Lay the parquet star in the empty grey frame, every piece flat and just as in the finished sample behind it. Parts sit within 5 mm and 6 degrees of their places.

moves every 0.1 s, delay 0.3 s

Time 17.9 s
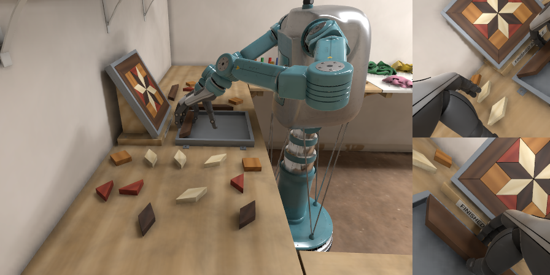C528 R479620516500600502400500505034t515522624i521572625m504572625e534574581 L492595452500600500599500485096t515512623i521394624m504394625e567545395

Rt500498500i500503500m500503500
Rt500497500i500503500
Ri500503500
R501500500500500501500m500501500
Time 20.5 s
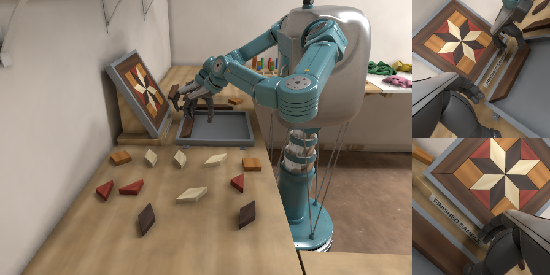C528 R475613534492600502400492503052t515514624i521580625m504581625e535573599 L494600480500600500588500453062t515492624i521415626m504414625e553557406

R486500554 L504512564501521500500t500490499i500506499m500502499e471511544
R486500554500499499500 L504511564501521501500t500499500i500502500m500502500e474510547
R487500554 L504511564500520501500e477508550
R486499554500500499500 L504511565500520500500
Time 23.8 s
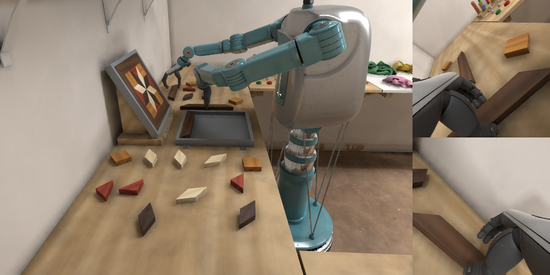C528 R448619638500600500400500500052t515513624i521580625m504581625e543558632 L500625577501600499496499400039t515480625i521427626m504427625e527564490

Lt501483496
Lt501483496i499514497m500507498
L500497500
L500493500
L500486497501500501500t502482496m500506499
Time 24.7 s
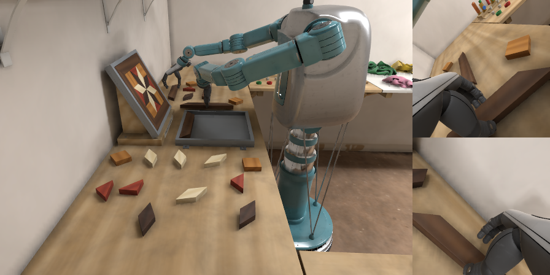C528 R448619638500600500400500500052t515513624i521580625m504581625e543558632 L500622576500600500496500400034t515477624i521428625m504428625e526563488

L505493452e493497449
L505498446e498500445
L505500444e503501445
L506501444499501499500e508500446
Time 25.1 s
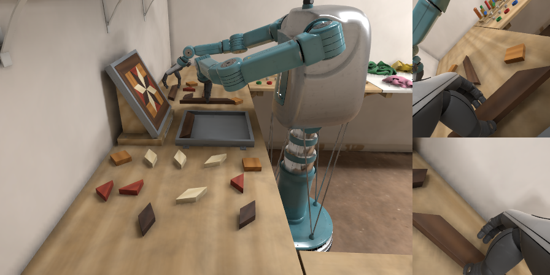C528 R448619638500600500400500500052t515513624i521580625m504581625e543558632 L501613566499600500497500400034t515477624i521428625m504428625e522560475

L506501444e512499448
L505500444e515497449
L505500444e519496451
L505501444e522494453
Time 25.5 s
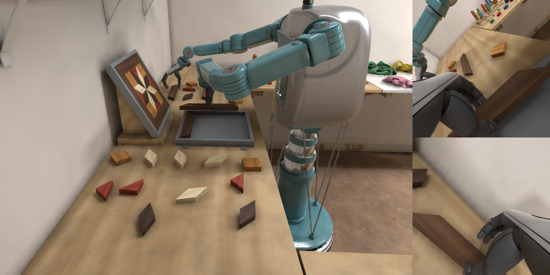C528 R448619638500600500400500500052t515513624i521580625m504581625e543559632 L503613543499600500496500400034t515477624i521428625m504428625e522560451

L506500444e524493455
L506500444e527492457
L505500445e529491461
L504501449e528490467
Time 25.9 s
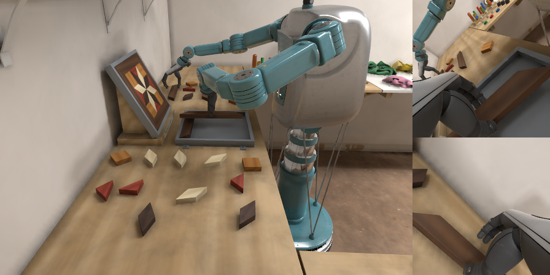C528 R448619638500600500400500500052t515513624i521580625m504581625e543558632 L505613519499600500496500400034t515477624i521429625m504428625e530558430

L504504457e524492474
L503506468
L502507479
L501506489
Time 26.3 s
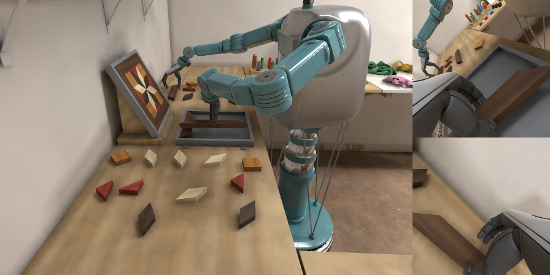C528 R448619638500600500400500500052t515513624i521580625m504581625e543558632 L507613496500600500496500400034t515477624i521429625m504428625e542555413

L500503496
hold
hold
hold
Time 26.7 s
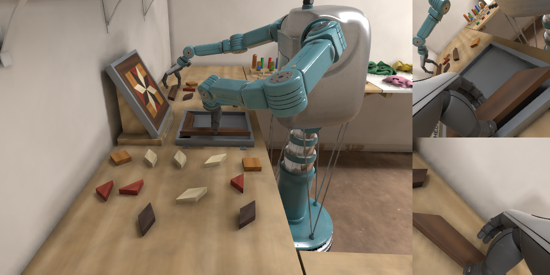C528 R448619638500600500400500500052t515513624i521580625m504581625e543559632 L508616486500600500496500400034t515477624i521429625m504428625e548554408

Lt500482495i500512497
L500501500
L500503499500501501500
L501505499
L500504499
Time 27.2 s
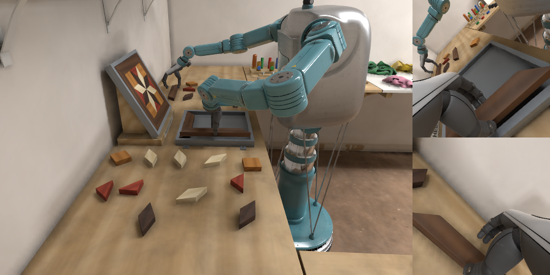C528 R448619638500600500400500500052t515513624i521580625m504581625e543559632 L508616485500600500496500400034t515477624i521429625m504428625e548554408

L500504500
L500504500
L500505500
L499506499
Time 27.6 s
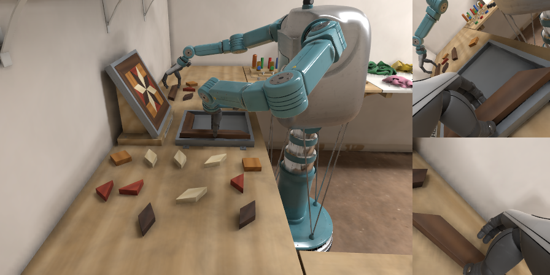C528 R448619638500600500400500500052t515513624i521580625m504581625e543559632 L508618485499600500495500400034t514477624i521429625m504428625e548554408

L499506499t501491499i500506499m500503499
Lt500499500i500499500m500500501
L500502500t500501500m500499500
Lt499501500i500499500m500498500
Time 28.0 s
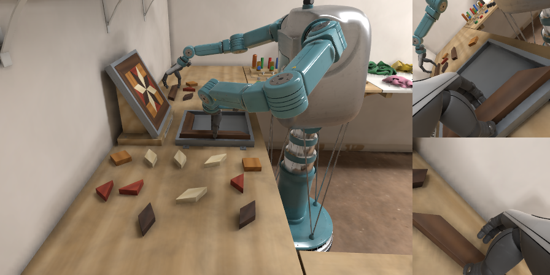C528 R449619638500600500400500500052t515513624i521580625m504581625e543559632 L508619485499600500495500400034t515477624i521428625m504428625e548555408

Lt499502500i500498500m500498499
Lt500503500i500497500m500497500
Lt500503500
hold
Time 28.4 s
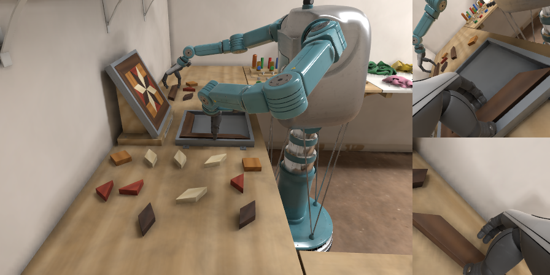C528 R448619638500600500400500500052t515513624i521580625m504581625e543559632 L508620485499600500495500400038t515479624i521427625m504426625e548555408

L500501501496500500500
L500503503489500501500t500501500
L500503503486500501500
L500502500488500501500t501501500i500499500
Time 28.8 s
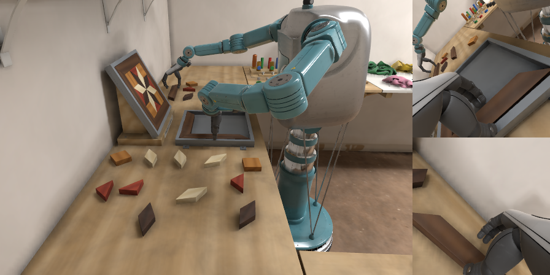C528 R448619638500600500400500500052t515513624i521580625m504581625e543559632 L508620485499600499495499400043t514482624i521424625m504424625e548555408

L500502498492500500500
L500501497
hold
hold
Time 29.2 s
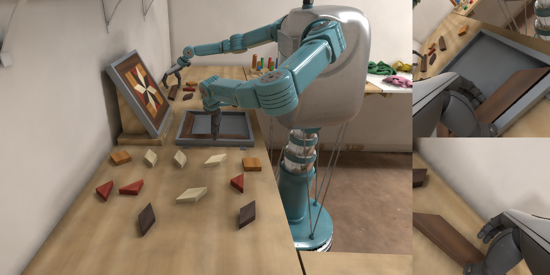C528 R448619638500600500400500500052t515513624i521580625m504581625e543559632 L508621485498598482495482402044t515482624i521423625m504423625e544555412

L500500499
Li500501500
hold
R500501500 L500497500503500500500m500501499
R500504500 L500491501509500500500
R500507500 L499485501510499500500t500504500i500498500m500497499
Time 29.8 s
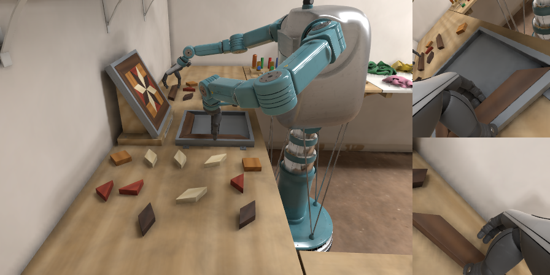C528 R448619638500600500400500500052t515513624i521580625m504581625e543559632 L508621484498598480495480402045t515483624i521422625m504422626e543554412

R501510500 L498479499506496500500i500497500m500496500
R501511500 L495481495502491500500
R500510500 L492490491501485500500
R499506500500501501500t500506500i500495500m500495500 L488498488501478500500i500499500e509493491
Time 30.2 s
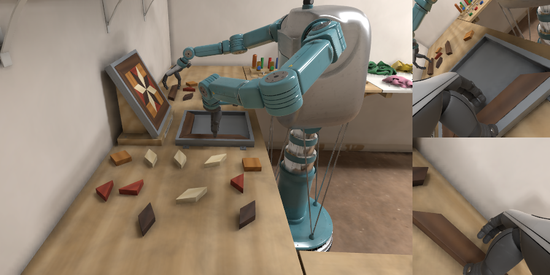C528 R448621638500600500400500500052t515513624i521580625m504581625e542559631 L508617485498600490496490401048t515484624i521422625m504422625e546554410

Rt500512500i500489500m500489500 L485501484501472500500
R500501500500500500500t500504500i500495500m500495500 L483500481501468500500
R501500500t500505500i500498500 L483500480501467500500
Rt501510498i500496499m500500499 L483500480501467501500
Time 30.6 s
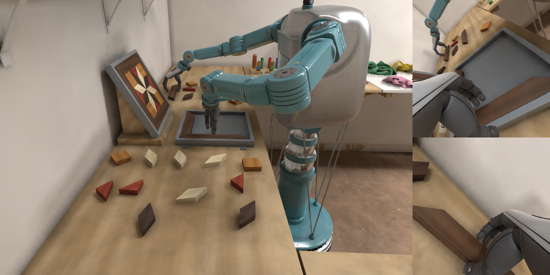C528 R448625638499600500400499501046t515516624i521577625m504578625e542561630 L504613481501600492522492403052t515486624i521420625m504420625e549551406

R500500500t501518496i500490498m501497499 L483500481502467501500
Rm501496499 L483500482502467501500
Rt501517496i500487498m500493499 L483500481501467501500
L483500481500467501500
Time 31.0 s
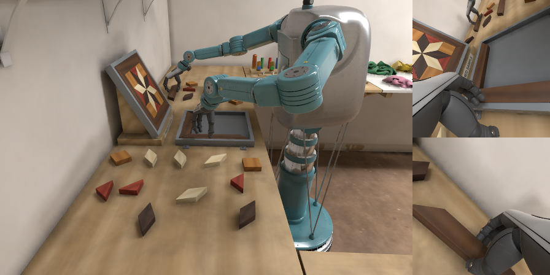C528 R449625638500600500400500501036t515523624i521573625m504574625e542561630 L497613472503600495565494424052t515487624i521420625m504420625e554549402

Ri499487497 L483500481500467502500
R500498500t502518496 L483500481501467502500
R500493500 L483500481501467502500e494504505
R501485498500498500500 L483500481500467501500
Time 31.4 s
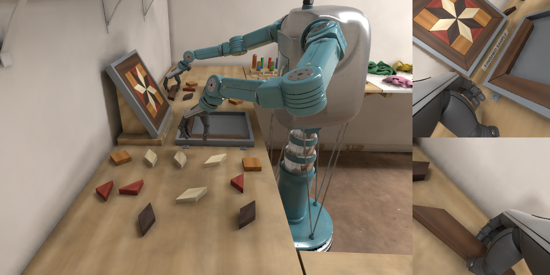C528 R449625638500600500400500501034t515523624i521572625m504573625e542561630 L489613464504600498593496463052t515487624i521420625m504420625e557550401

R504478494500497500500 L483500481500467501500
R509476487500494500500 L485504483500468502500
R515478477500489500500e516492521 L487511485499471502500
R523485466500484499500 L490514489499477501500
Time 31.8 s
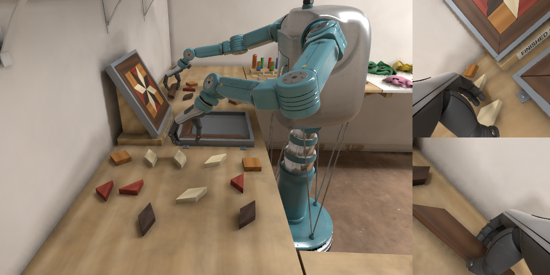C528 R449621637500600500400500499034t515523624i521572625m504573625e543560631 L482613456502600500599498510052t515487624i521420625m504420625e554553403

R530493456500480499500 L494514493500483501500
R533498450499478500500 L497510497500490501500
R534499449499477500500 L499505499499496500500
R534500449499476499500
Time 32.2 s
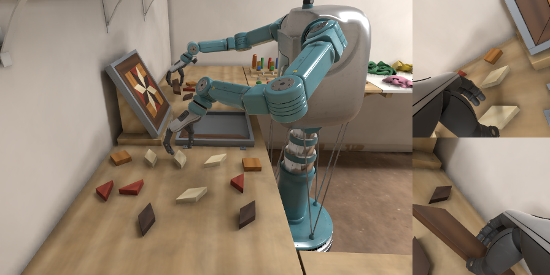C528 R456613626500600501402500481034t515523624i521572625m504573625e550557640 L477617451500600500588500547052t515487624i521420625m504420625e549558409

R534501448499476499500
R534500448499477500500e504501503
R534500449500477500500
R534499449500476499500
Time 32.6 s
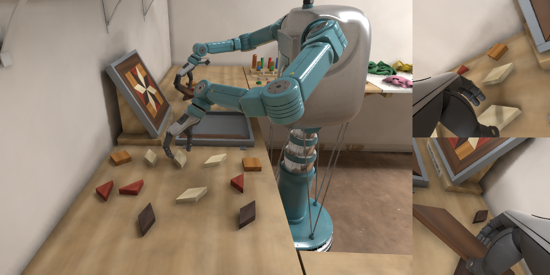C528 R471613604500600500414500450034t515523624i521572625m504573625e556558644 L476619450500600500585500553052t515487624i521420625m504420625e548560411

R534500448499476499500
R534500449499477500500
R534500449499477500500
R534500449500477499500
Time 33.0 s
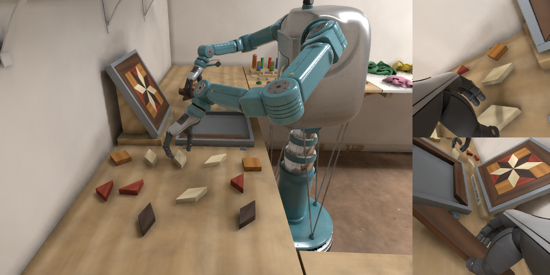C528 R485613583500600501436501423034t515523624i521572625m504573625e557560644 L476619450500600500585500553052t515487624i521420625m504420625e548560411

R533499449500477499500
R530500453500478500500
R526503460499480500500e485506480
R520506471499484500500
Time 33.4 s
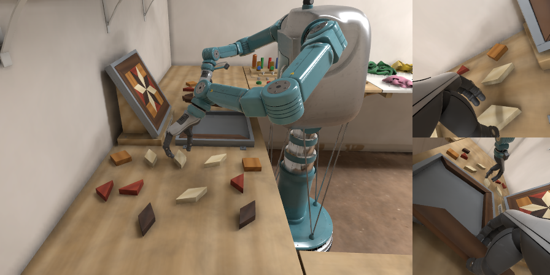C528 R500613561500600500465500406034t515523624i521572625m504573625e553563639 L476619450500600500585500553052t515487624i521420625m504420625e548560411

R513507481500489500500
R507506490500493499500
hold
hold
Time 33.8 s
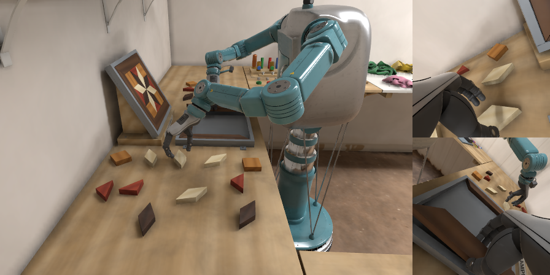C528 R510615546500600500491500400034t515523624i521572625m504573625e547566631 L476619450500600500585500553052t515487624i521420625m504420625e548560411

R500500500
hold
R500501500500500501500
R501503502
R501504503499500501500
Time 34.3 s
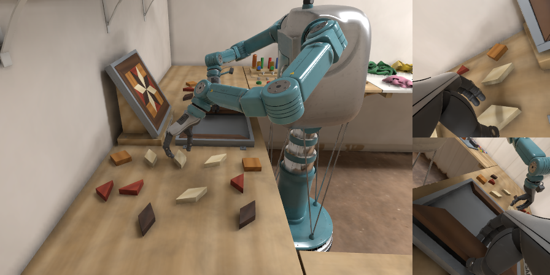C528 R511616544500600500495500400034t515523624i521572625m504573625e546567629 L476619450500600500585500553052t515487624i521420625m504420625e548560411

R500504501
R500504500
R500504500
R500505500
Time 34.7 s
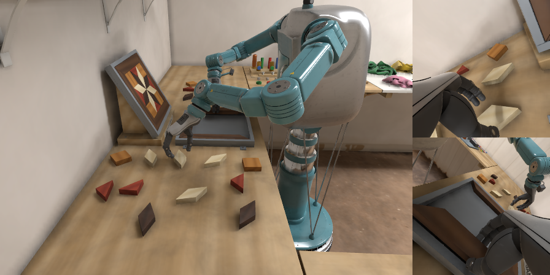C528 R511617545499600499495499400034t515523624i521572625m504573625e547568630 L476619450500600500585500553052t515487624i521420625m504420625e548560411

R499505501
R499504501t500509498i500494499m500497499
Rt500501500i500499500m500499500
Rt500499500i500501500m500501500
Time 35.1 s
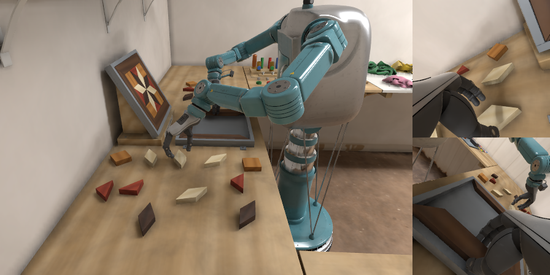C528 R511620545499600499496499400034t515523624i521572625m504573625e547569630 L476619450500600500585500553052t515487624i521420625m504420625e548560411

Rt500498500i500501500m500502500
Rt500498500i500502500m500502500
Rt500497500i500502500m500503500
Rt500495500m500502500
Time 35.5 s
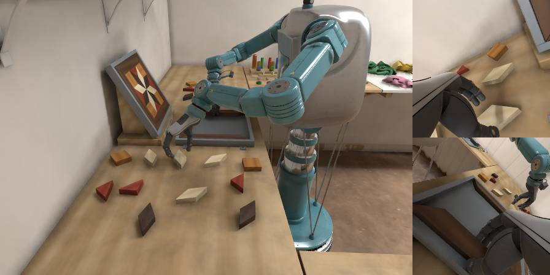C528 R511620545499600499495499400037t515522624i521574625m504574625e547569630 L476619450500600500585500553052t515487624i521420625m504420625e548560411

Rt500495500
hold
Rt500497500
R500501499504501500500
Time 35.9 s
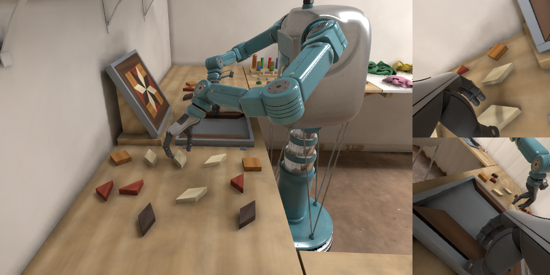C528 R511620545499600499496499400042t515519624i521576625m504577625e547569630 L476619450500600500585500553052t515487624i521420625m504420625e548560411

R500503497512501500500
R500504497515500500500
R500503499512500500500
R500501502507500500500t500501500
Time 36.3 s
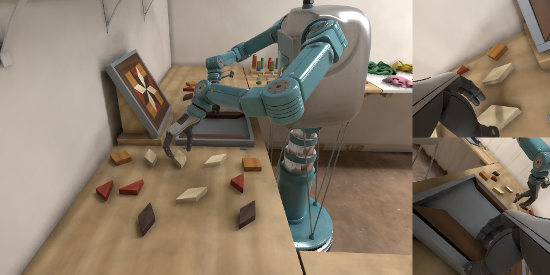C528 R511621545499600504495504400045t515517624i521576625m504577625e547569629 L476619450500600500585500553052t515487624i521420625m504420625e548560411

R500500503
R500500502501500499500
hold
R500500501500500500500
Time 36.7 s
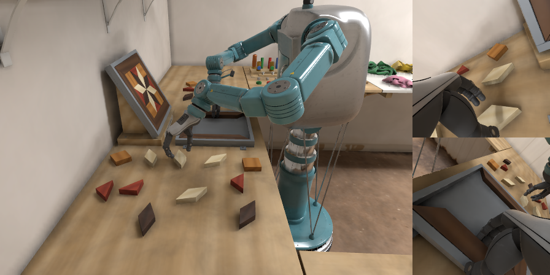C528 R511621545499598519495519402045t515517624i521577625m504577625e542568624 L476619450500600500585500553052t515487624i521420625m504420625e548560411

hold
Ri500498500
R500497500497500500500m501498499 L500502500
R500491499491500500500 L500505501501500500500
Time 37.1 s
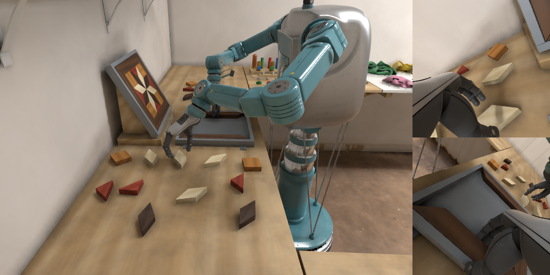C528 R511621545500598519495519402045t515517624i521577625m504578625e541567624 L476619450500600500585500553052t515487624i521420625m504420625e548560411

R498484501490501501500t500496501i500502500m501502500 L500509501
R497479505494504501500i500504500m500504501 L500512501
R493482513498509500500t500497500 L500512500
R487491523499515499500 L500509500
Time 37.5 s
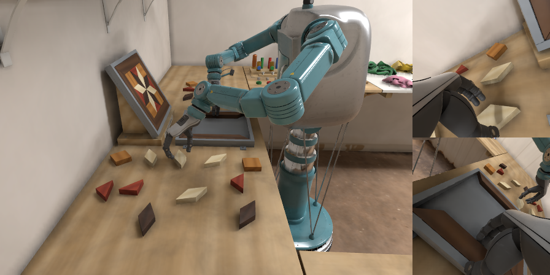C528 R511619545500599511495511401044t515517624i521576625m504576625e543567626 L476621450500600500585500553052t515487624i521420625m504420625e548560411

R481498534499521500500 L500506500t500494500i500505500m500505500
R476500543499528500500 Lt500489500i500511500m500511500
R474500548499531500500 Lt500497500i500502500m500501500
R473500550499532501500e521490524 Lt500493500i500504500m500501500
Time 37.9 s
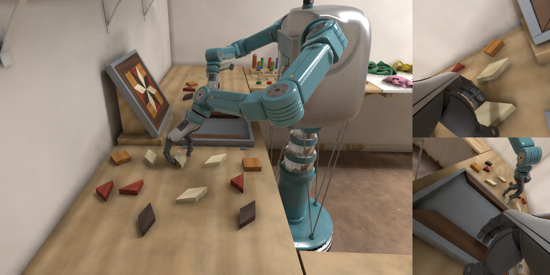C528 R507613552501600507478507403051t515513624i521580625m504580626e546565632 L476625450500600501585500553052t515486624i521420625m504420625e548562412

R473500550499533501500 Lt501489498i499506499m500502499e499497499
R472500550499533501500 Lt501487498i499508499
R473500550499532502500 Lt501488497i500509498m500505499
R473501550499532502500 Lt501489498
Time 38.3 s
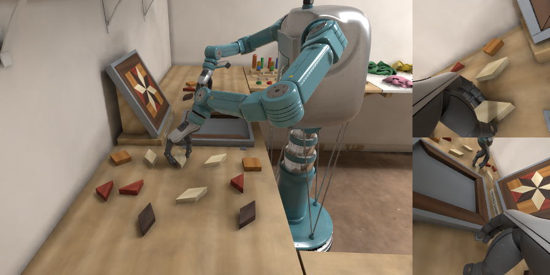C528 R496613573503600505437506422052t515513624i521580625m504580626e555562642 L476626450500600501585500553039t515479624i521426625m504425625e548562412

R473500551499533502500 L500497500
R473501550500533501500 L500492500
R476504546500531502500 L501485502499501500500t501488498
R479511538500528502500 L503479506
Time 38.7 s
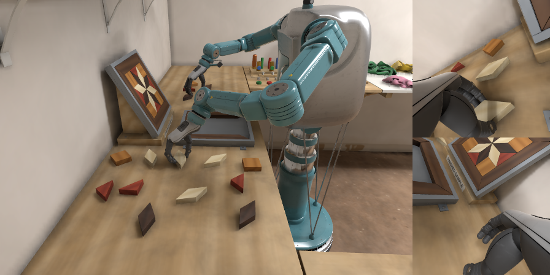C528 R484613594503600501408503460052t515513624i521580625m504580626e562559647 L476625450500600501585500553036t515478624i521427625m504426625e548562412

R485515529500523501500 L506476513500503500500
R490514518501516501500 L510477521500505500500
R494510509501510501500 L516484531500507500500
L520493540500509500500e491504509
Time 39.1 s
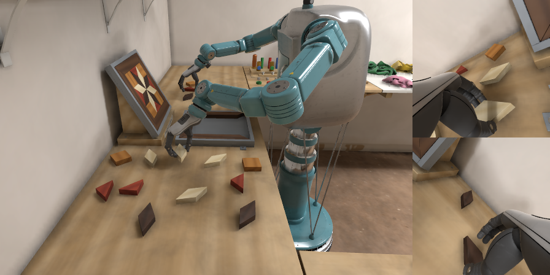C528 R474616612501600500400501503052t515513624i521580625m504580626e563561647 L477618452500600500586500552036t515478624i522427625m504426625e548560411

L522499545500510500500e488507514
L523500547500510499500e487510517
L523500547500510499500e487512521
L523501547500510500500e486512523
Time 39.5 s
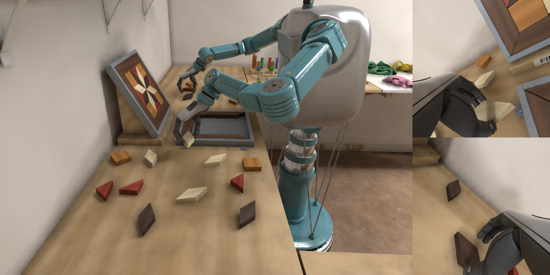C528 R472619616500600500401500516052t515513624i521580625m504580626e561563645 L484613466499600500591501541036t515478624i522427625m504426625e546560413

L523500547500510500500
L523500547500510500500
L523500547501510499500
L524500546501510499500e487511533
